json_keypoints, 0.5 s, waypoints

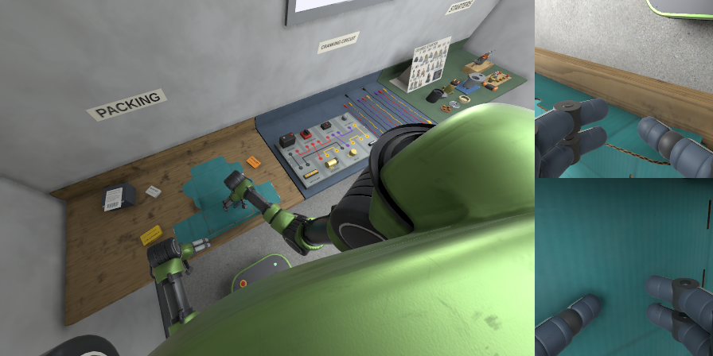R 472 -24 32, -1 54 -84, -3 84 54, 33, tips 0 -26 145, 12 24 146, -12 24 147. L 334 151 86, 9 -57 -82, 3 82 -57, 21, tips 0 19 143, 12 -20 145, -12 -20 145. Base. Camera 89 -31 920, 44 -24 -87, -48 -88 0
{"right": {"points": [472.6, -88.2, 132.9, 472.2, -45.6, 17.6, 470.8, -1.4, 45.9], "thumb": [0.0, -25.5, 145.4], "index": [11.5, 24.2, 146.5], "middle": [-11.5, 24.0, 146.5]}, "left": {"points": [323.3, 219.5, 184.1, 334.4, 167.9, 74.4, 333.3, 134.0, 98.0], "thumb": [0.0, 18.9, 143.0], "index": [11.5, -19.6, 145.2], "middle": [-11.5, -19.6, 145.2]}, "base": [0.0, 0.0, 0.000]}

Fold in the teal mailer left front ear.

{"right": {"points": [469.7, -89.1, 124.1, 468.3, -52.5, 4.8, 466.9, 5.0, 42.2], "thumb": [0.0, -40.9, 147.8], "index": [11.5, 25.0, 146.6], "middle": [-11.5, 24.3, 146.6]}, "left": {"points": [325.8, 220.3, 174.5, 336.8, 173.4, 61.5, 335.5, 130.0, 91.7], "thumb": [0.0, 25.2, 145.7], "index": [11.5, -24.2, 146.8], "middle": [-11.5, -24.2, 146.8]}, "base": [0.0, -0.1, 0.000]}
